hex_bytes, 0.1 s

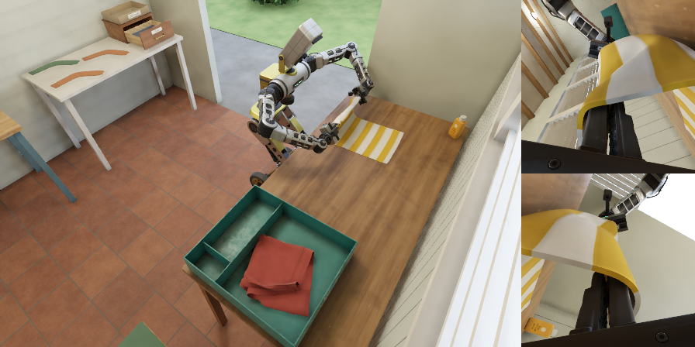R 366 1056 1300, 57 0 82, -53 -77 36, 5. L 498 1056 1491, -57 0 -82, 53 77 -37, 5. Base. Camera 1180, -4 74 67, 100 5 0

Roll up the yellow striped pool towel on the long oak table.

7F77F37FA8108028E9FFF7FB80D80280480071AFFF800800800
